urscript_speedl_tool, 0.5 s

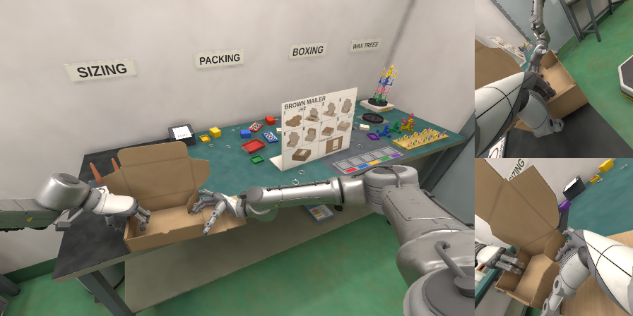R -140 594 472, -88 26 -40, -37 15 92, 104, tips 6 -30 124, 24 143 112, 8 86 135, -5 85 132. L -337 596 420, 5 100 6, -96 7 -28, 39, tips 14 -22 134, 26 -77 135, 6 -78 135, -11 -45 59. Base. Head -23 37. Camera 1448, 0 60 80, 100 0 0

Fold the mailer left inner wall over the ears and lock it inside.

speedl(in_tool([0.001, -0.001, 0.000, 0.00, 0.00, 0.00]), a=5) # right
rq_move(0) # right
set_thumb([0.000, 0.000, 0.000]) # right
set_index([0.000, 0.000, 0.000]) # right
set_middle([0.000, 0.000, 0.000]) # right
set_ring([-0.002, 0.013, -0.003]) # right
speedl(in_tool([0.001, 0.001, 0.000, 0.00, 0.00, 0.00]), a=5) # left
rq_move(138) # left
set_thumb([0.001, -0.003, 0.002]) # left
set_index([0.000, -0.002, 0.000]) # left
set_middle([0.000, -0.002, 0.000]) # left
set_ring([-0.001, -0.006, 0.023]) # left
set_base([0.000, 0.000, 0.002])
set_head([0.00, 0.00])
